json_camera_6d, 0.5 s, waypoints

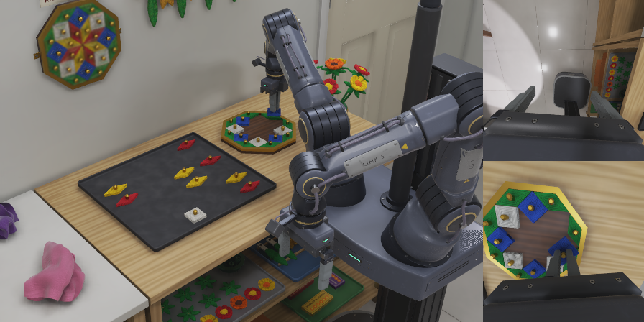R 115 -188 2303, 0 84 55, 61 -44 66, 11. L 125 212 1330, 0 83 55, -59 -45 67, 110. Base. Camera 1189, 0 -83 -55
{"right": {"position": [0.115, -0.188, 2.303], "rotation": [-0.793, -0.337, 0.508, 0.609, -0.435, 0.663], "gripper": 0.011}, "left": {"position": [0.125, 0.212, 1.330], "rotation": [-0.808, 0.324, -0.492, -0.589, -0.446, 0.674], "gripper": 0.110}, "base": [0.000, 0.000, 0.000]}

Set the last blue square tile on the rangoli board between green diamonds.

{"right": {"position": [0.119, -0.177, 2.313], "rotation": [-0.794, -0.337, 0.506, 0.608, -0.439, 0.662], "gripper": 0.007}, "left": {"position": [0.125, 0.212, 1.330], "rotation": [-0.808, 0.324, -0.492, -0.589, -0.446, 0.674], "gripper": 0.110}, "base": [0.000, 0.000, 0.000]}
